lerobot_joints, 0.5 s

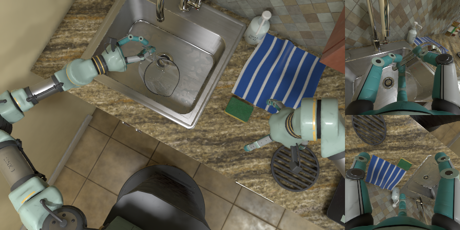R joints 112 29 -93 91 -111 120 113, 505 -130 313, 0 0 -100, 0 100 0, 142, tips 0 -82 147, 71 41 147, -71 41 147. L joints 53 74 -69 104 -38 4 -118, 597 326 195, 82 -53 -22, -30 -72 62, 28, tips 0 38 146, 8 -5 144, -16 -11 147. Torso joints 467. Camera 318 73 1042, 13 8 -99, 47 -88 -1
{"right_j1.pos": 112.0, "right_j2.pos": 28.5, "right_j3.pos": -92.9, "right_j4.pos": 91.2, "right_j5.pos": -111.4, "right_j6.pos": 119.9, "right_j7.pos": 112.6, "right_grip.pos": 100, "right_thumb_x.pos": 0.0, "right_thumb_y.pos": -81.8, "right_thumb_z.pos": 146.7, "right_index_x.pos": 70.7, "right_index_y.pos": 40.8, "right_index_z.pos": 146.7, "right_middle_x.pos": -70.7, "right_middle_y.pos": 40.8, "right_middle_z.pos": 146.7, "left_j1.pos": 53.0, "left_j2.pos": 73.8, "left_j3.pos": -68.7, "left_j4.pos": 104.2, "left_j5.pos": -38.1, "left_j6.pos": 3.8, "left_j7.pos": -118.1, "left_grip.pos": 20, "left_thumb_x.pos": 0.0, "left_thumb_y.pos": 37.7, "left_thumb_z.pos": 146.1, "left_index_x.pos": 7.6, "left_index_y.pos": -4.7, "left_index_z.pos": 143.9, "left_middle_x.pos": -15.5, "left_middle_y.pos": -11.4, "left_middle_z.pos": 146.8, "t1.pos": 467.2}

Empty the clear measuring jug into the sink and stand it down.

{"right_j1.pos": 112.0, "right_j2.pos": 28.5, "right_j3.pos": -92.8, "right_j4.pos": 91.3, "right_j5.pos": -111.4, "right_j6.pos": 119.9, "right_j7.pos": 112.6, "right_grip.pos": 100, "right_thumb_x.pos": 0.0, "right_thumb_y.pos": -81.8, "right_thumb_z.pos": 146.7, "right_index_x.pos": 70.7, "right_index_y.pos": 40.8, "right_index_z.pos": 146.8, "right_middle_x.pos": -70.7, "right_middle_y.pos": 40.8, "right_middle_z.pos": 146.8, "left_j1.pos": 47.1, "left_j2.pos": 63.2, "left_j3.pos": -62.3, "left_j4.pos": 99.6, "left_j5.pos": -36.7, "left_j6.pos": 22.2, "left_j7.pos": -119.9, "left_grip.pos": 21, "left_thumb_x.pos": 0.0, "left_thumb_y.pos": 42.0, "left_thumb_z.pos": 147.2, "left_index_x.pos": -6.1, "left_index_y.pos": 3.3, "left_index_z.pos": 135.0, "left_middle_x.pos": -18.7, "left_middle_y.pos": -6.7, "left_middle_z.pos": 145.9, "t1.pos": 467.2}
